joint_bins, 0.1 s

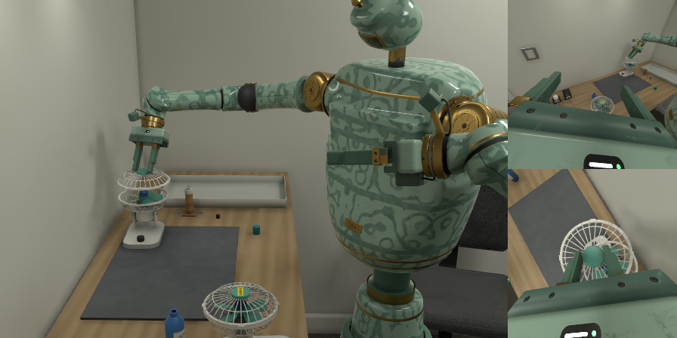R joints 17 78 -8 69 129 -88 146, 436 -605 1043, 41 30 -86, 60 -80 0, 38. L joints 22 64 13 114 -76 73 -70, 435 286 1307, 46 -87 -17, -88 -41 -24, 110. Torso joints 407. Camera 1042 944 1579, -51 -80 -31, -84 54 0

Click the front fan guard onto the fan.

128 128 129 120 130 126 123 0 128 128 128 128 128 128 128 255 128
